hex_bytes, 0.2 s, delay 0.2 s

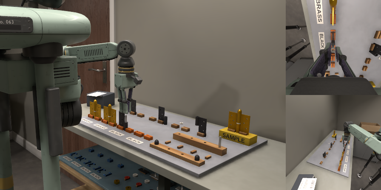R -64 314 1211, 0 100 0, 73 0 68, 13. Base. Camera 425, 0 21 98, 100 -2 0

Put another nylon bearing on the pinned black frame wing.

8037FE841800800800FFF800800800
